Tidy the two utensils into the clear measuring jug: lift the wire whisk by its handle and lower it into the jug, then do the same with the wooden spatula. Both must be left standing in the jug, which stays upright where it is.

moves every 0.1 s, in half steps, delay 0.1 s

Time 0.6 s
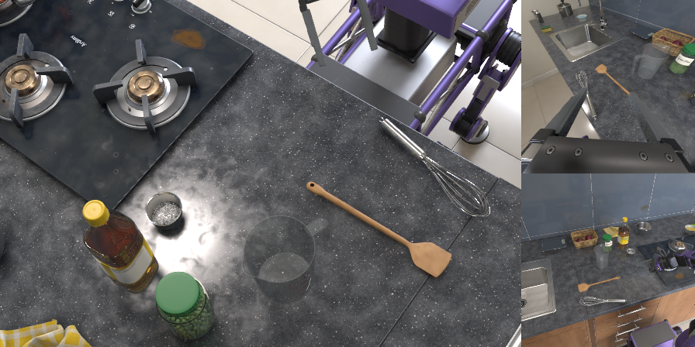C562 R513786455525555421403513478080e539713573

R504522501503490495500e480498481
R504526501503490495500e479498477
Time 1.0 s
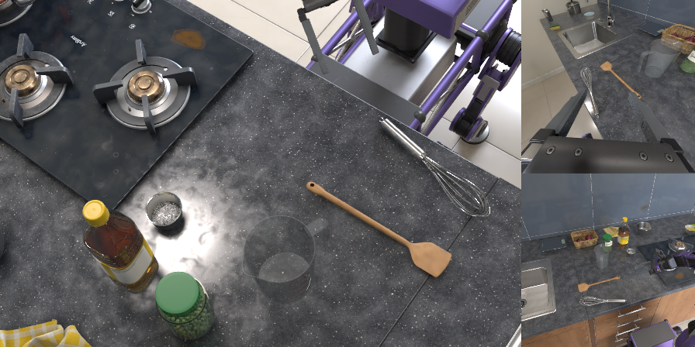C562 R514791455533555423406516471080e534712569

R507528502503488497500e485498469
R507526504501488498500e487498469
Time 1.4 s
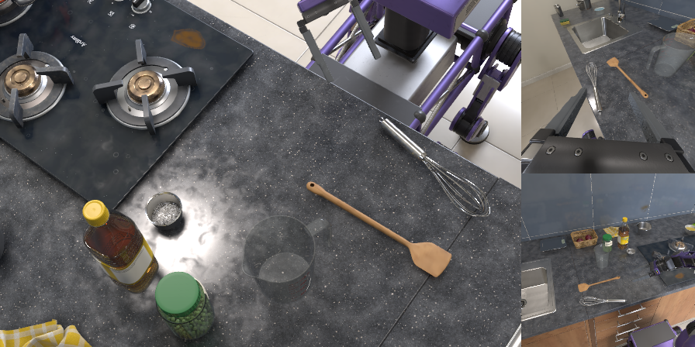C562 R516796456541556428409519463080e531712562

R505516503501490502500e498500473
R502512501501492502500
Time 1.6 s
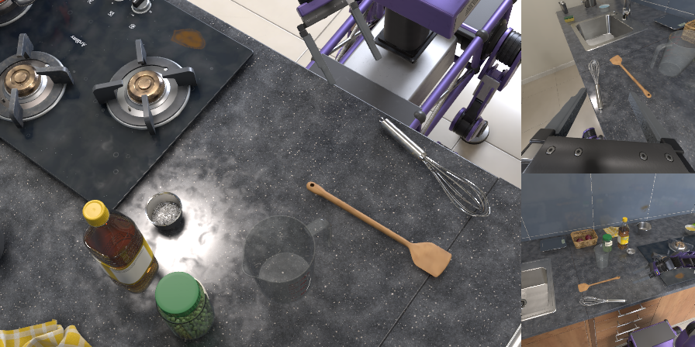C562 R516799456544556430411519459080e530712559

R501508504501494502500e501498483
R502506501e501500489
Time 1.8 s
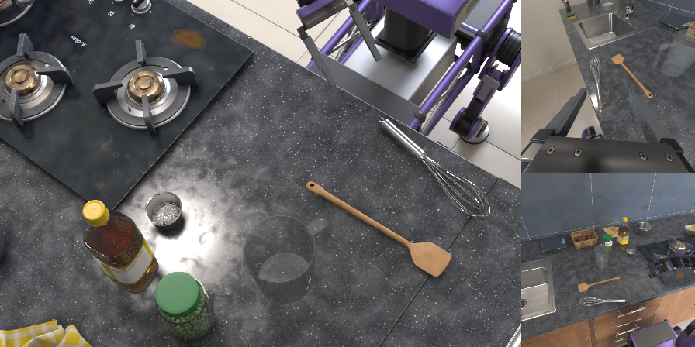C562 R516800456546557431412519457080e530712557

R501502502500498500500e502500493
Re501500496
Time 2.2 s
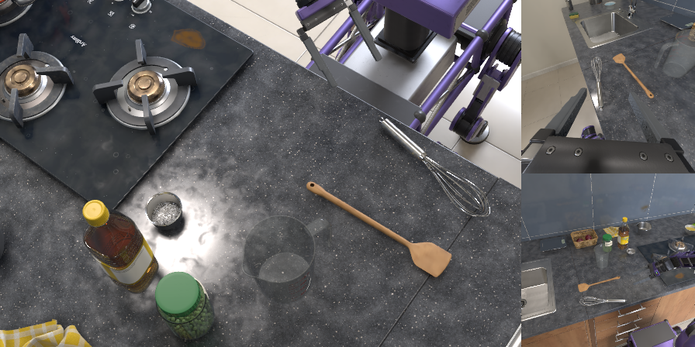C562 R517800457547557432412519455080e530711555

hold
hold
Re490504509
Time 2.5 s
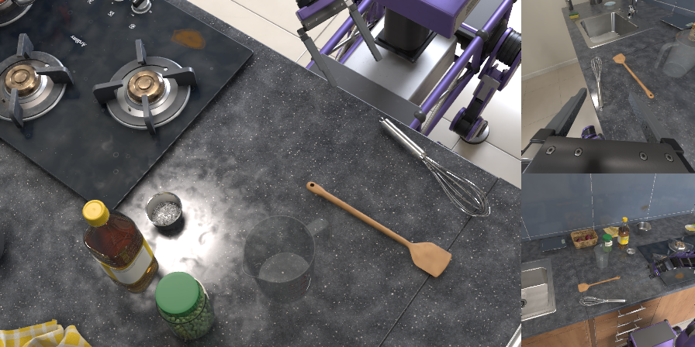C562 R517800457547557432412519455080e530711555

Re477506521
Re469508528
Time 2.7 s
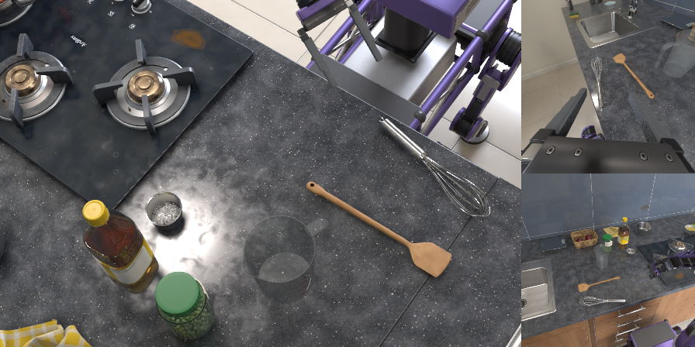C562 R517800457547557432413519455080e530712556

R502506499501498502470e475506520
R512520499507496508500e495502497
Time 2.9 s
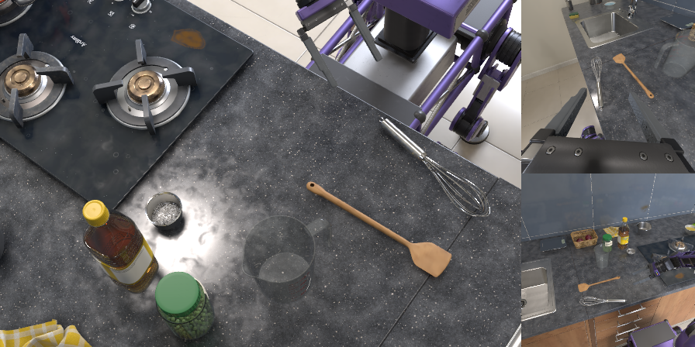C562 R517800457547557432413518455080e526712559

R522534496513492515500e519494473
R528544496519488523500e540490457
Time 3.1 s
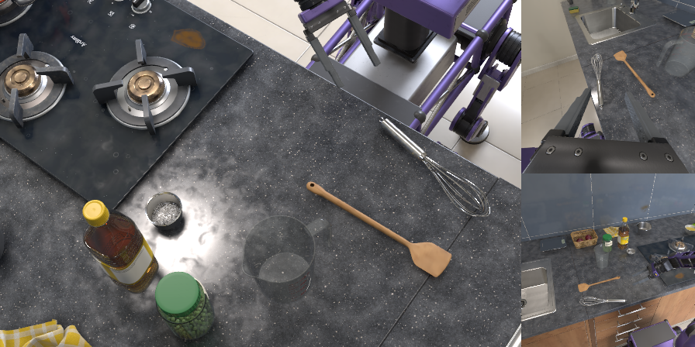C562 R518803456546561435413517454057e525713559

R530550497523486529500e540492457
R533552499526484532500e525496465
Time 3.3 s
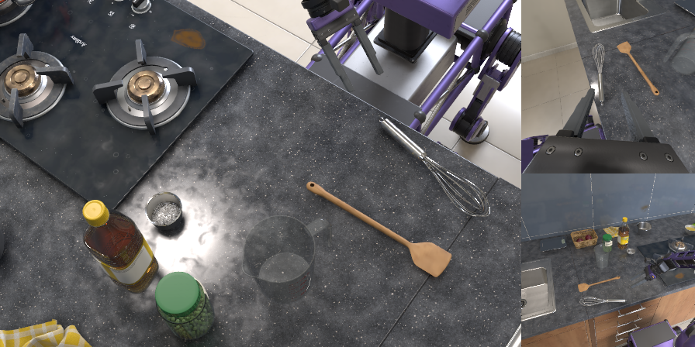C562 R522808456543570442414512451050e529712555

R530550497526484532500e510500470
R530550495526484530500e492502471
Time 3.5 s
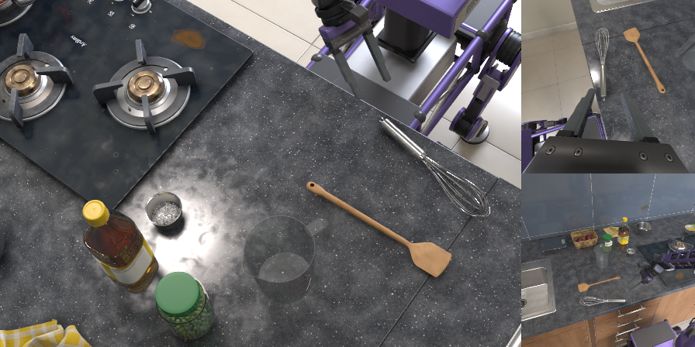C562 R525814456537580452416507446050e532711551

R524546495521486527500e477506471
R516540491515490523500
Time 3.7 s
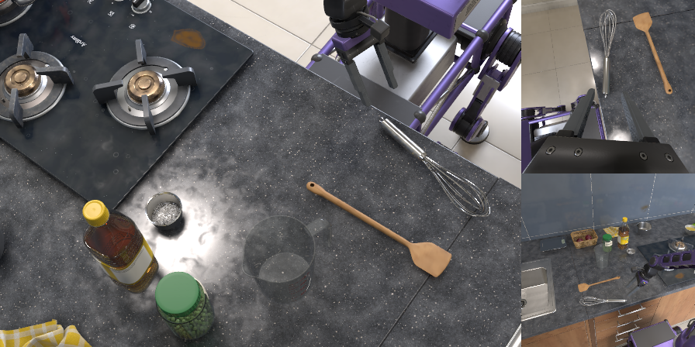C562 R528820456531587462419503442050e531712548

R512532492511494516500
hold
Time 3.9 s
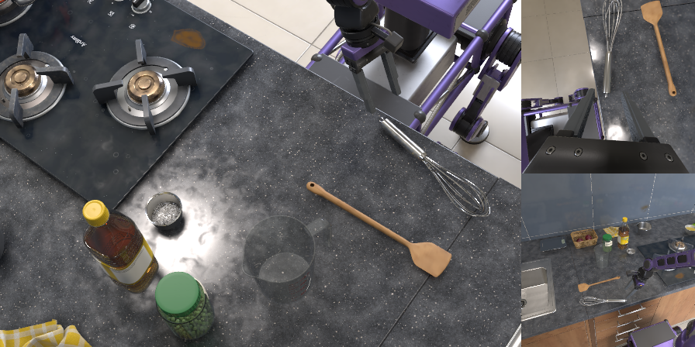C562 R530824455525591468421500439050e528712545

R502504499
hold
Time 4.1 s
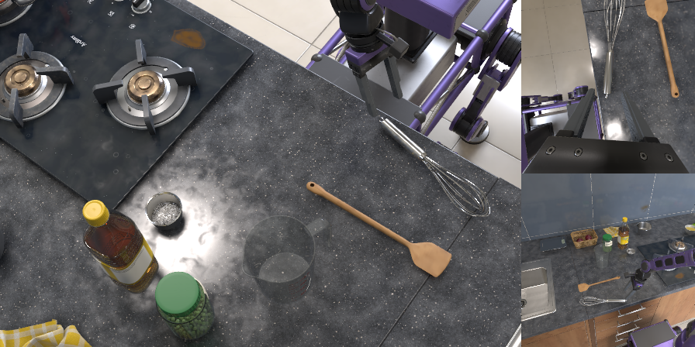C562 R530826454524592469421500439050e526713543

hold
R501516498
R505534490500498500500
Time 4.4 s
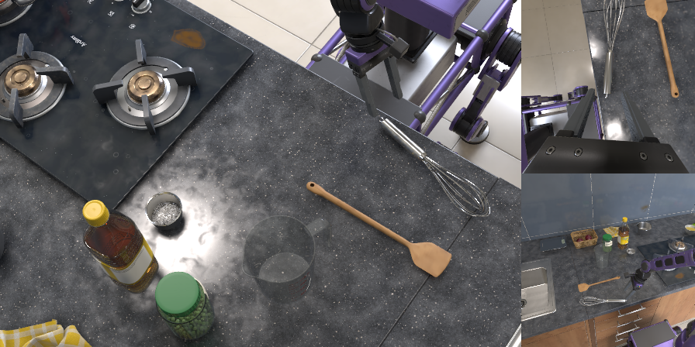C562 R530826454524592469421500439050e526713543

R510548485
R512552484
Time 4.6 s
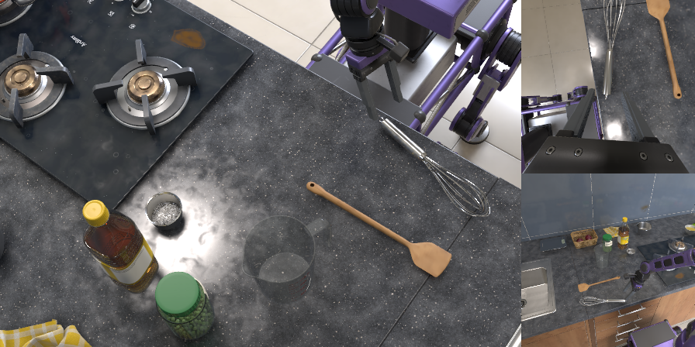C562 R531829453524592469421500438050e522714541

R511548486e458522462
R509540487e462522470
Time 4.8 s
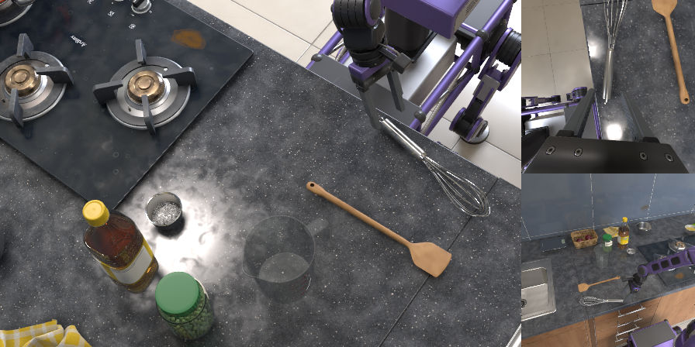C562 R532835452524592470422500438050e517717536

R507530490e474518474
R506522492e484512480
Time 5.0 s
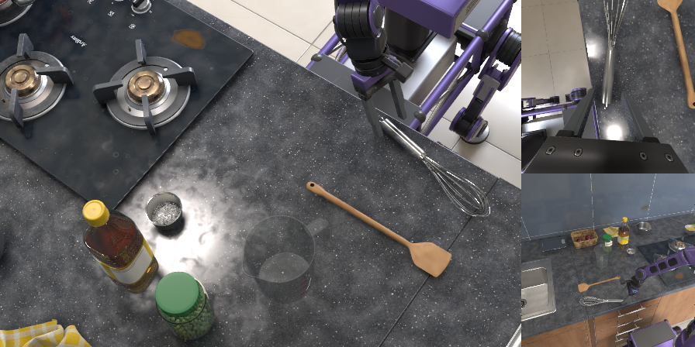C562 R533840450524592470422500438050e513719533

R503512495
hold
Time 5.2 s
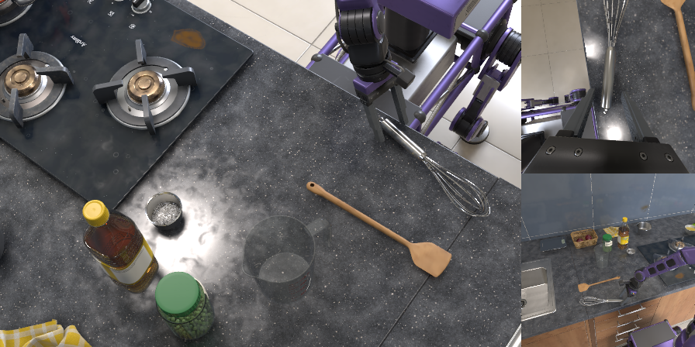C562 R534842449524592470422500438050e511720531

hold
hold
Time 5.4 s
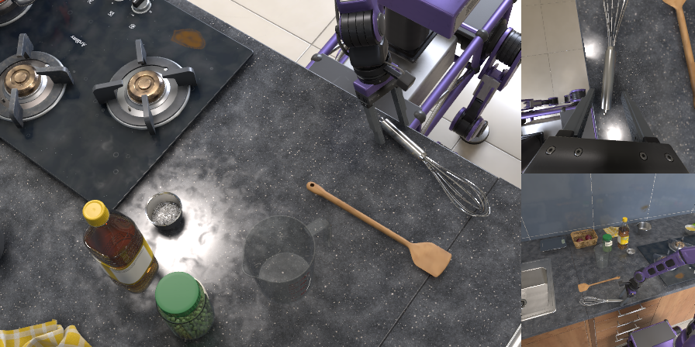C562 R534843449524592470422500438050e511721530

R500502500500500500460
R500504500500500500460
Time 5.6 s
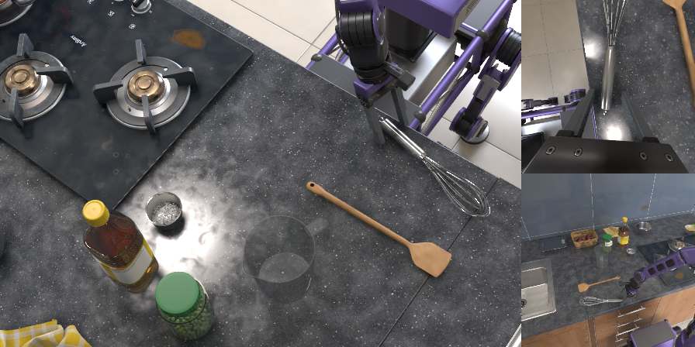C562 R534843449524592470422500438050e511721530

R500504500500500500460
R500502500500500500471
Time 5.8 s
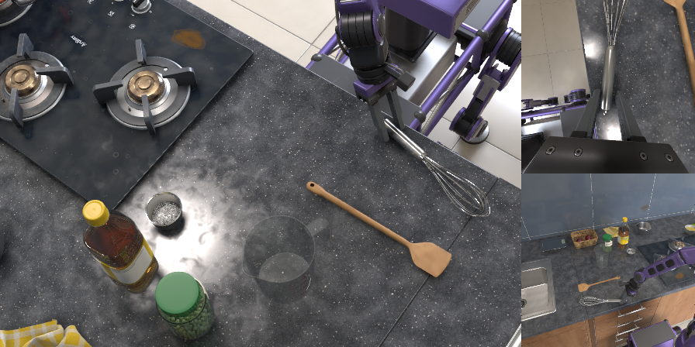C562 R534843449524592470422500438022e511721530

hold
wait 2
R500498500e495502504
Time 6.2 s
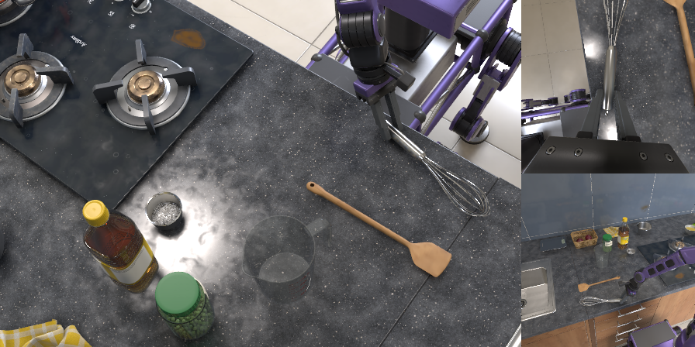C562 R534843449524592470422500438020e510721530

R492484494496498507500e506494513
R483464484492496515500
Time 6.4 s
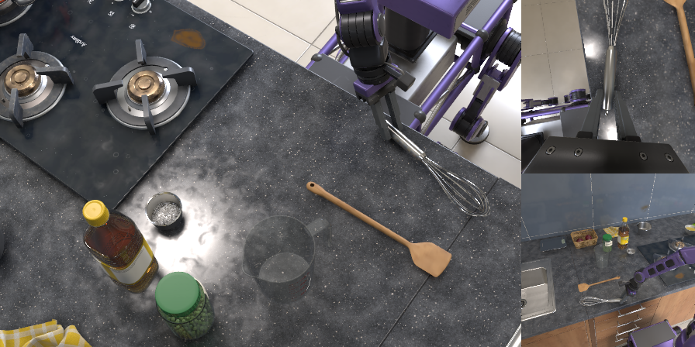C562 R534843449524592470422500438020e510721530

R469440474487492527500
R459422466485488536500
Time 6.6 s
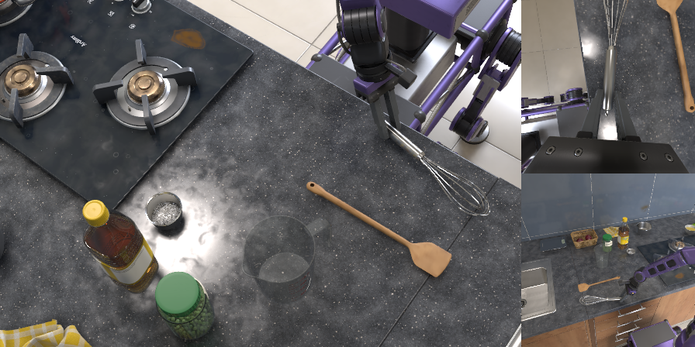C562 R532840448519593467423494437020e513719532

R451408460483484542500e569472536
R443404456484480544500e558480533
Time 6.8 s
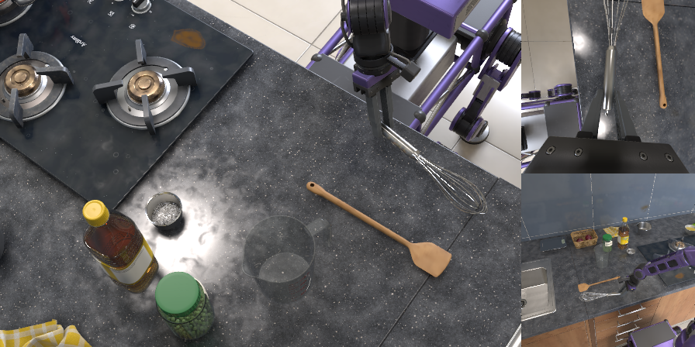C562 R527832444509592463427481434020e521716535

R439402455485478548500e552486527
R440402453487478550500e547488519
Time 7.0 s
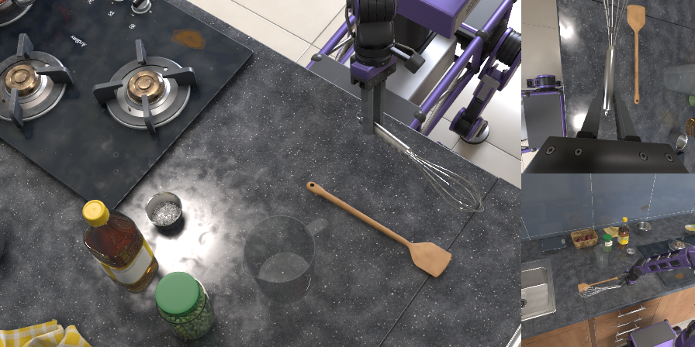C562 R521821439497591458437465431020e527713539

R438402452489476549500e533492513
R440402451489474547500e519496509
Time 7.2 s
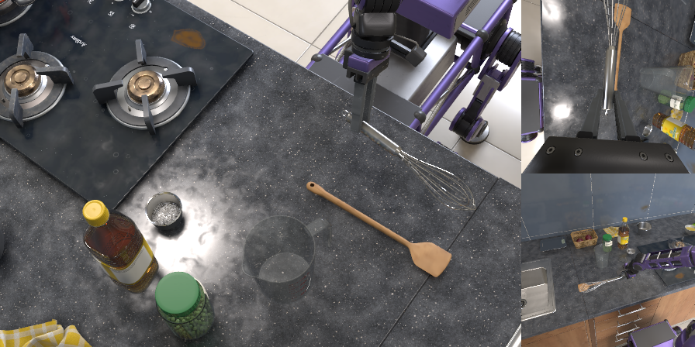C562 R514811434484587453450451428020e532712541

R439404449491474546500e512498505
R441402447491472546500e504500501
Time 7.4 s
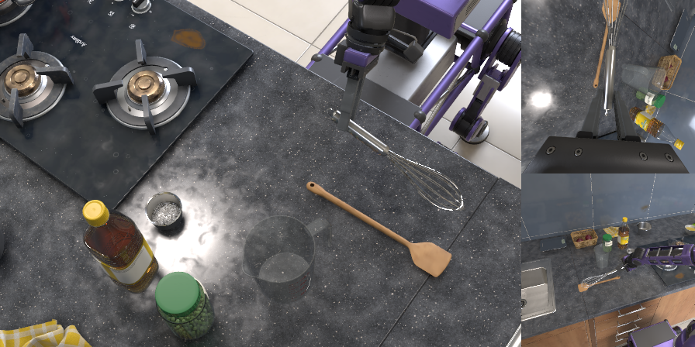C562 R507800429474581448467442426020e534712542

R440406445493470546500
R438406445493470546500
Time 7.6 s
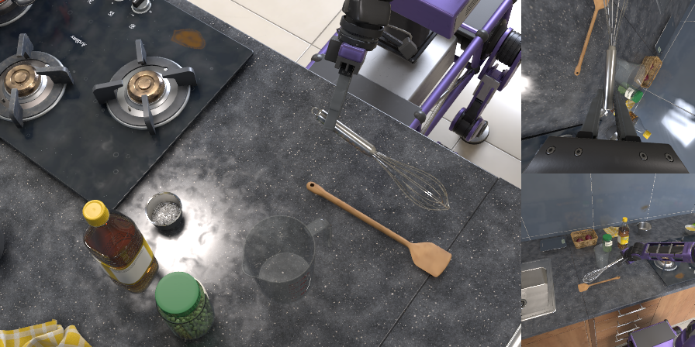C562 R501790423467574442486435425020e534712542

R441410440492470544500
R442410438494468543500
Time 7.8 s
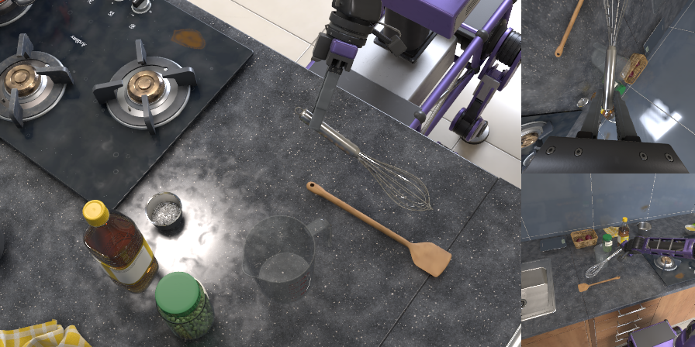C562 R494780417462567436506433426020e531712542

R441414434496468543500e450514479
R442416430496468543500
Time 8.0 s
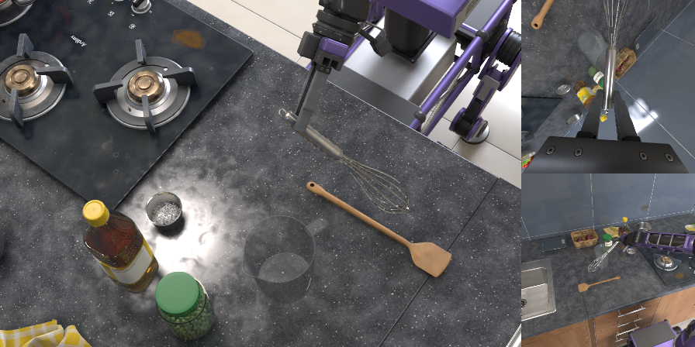C562 R488771410459559431525434429020e526713540

R443420425496470545500
R439426428498472544500
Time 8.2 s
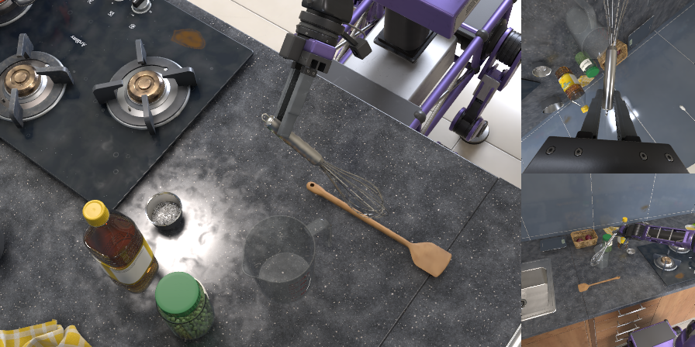C562 R481762402459552425544439434020e520716537

R441432428501474546500
R443442433502478543500
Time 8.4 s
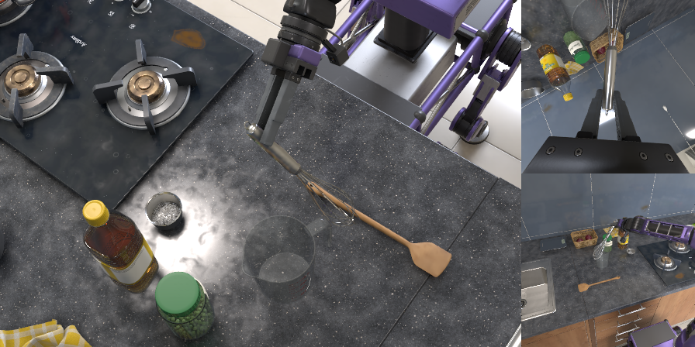C562 R475754395460546421560448439020e512719533

R456458448502484535500
R469468465502490527500
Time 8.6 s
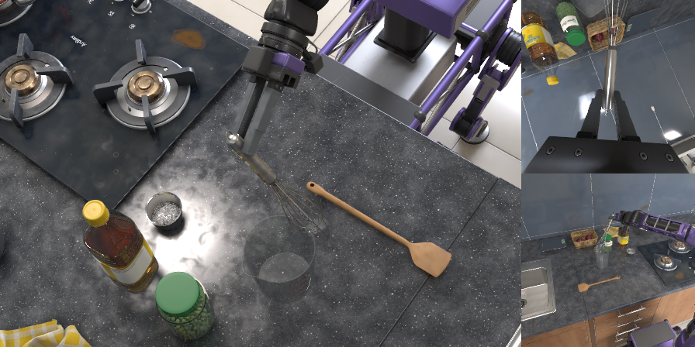C562 R468748387460540418573460444020e505724527

R484482482500496515500
hold
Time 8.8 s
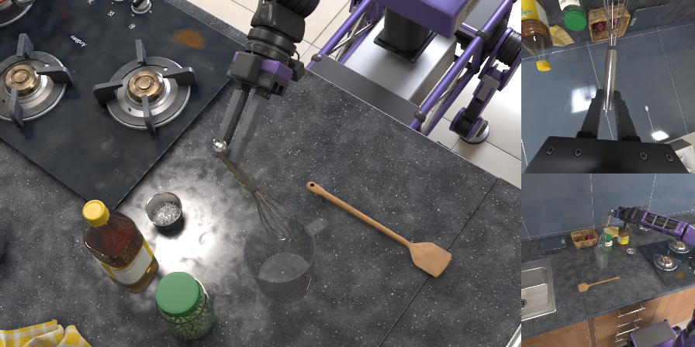C562 R465745383459537417579468447020e502727524

R500498500498500501500
R501498502
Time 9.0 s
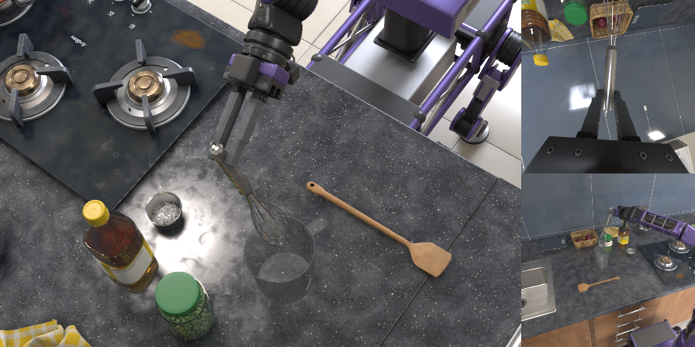C562 R464744382459536416580469448020e502728523

R501500502500500500500
R500502500
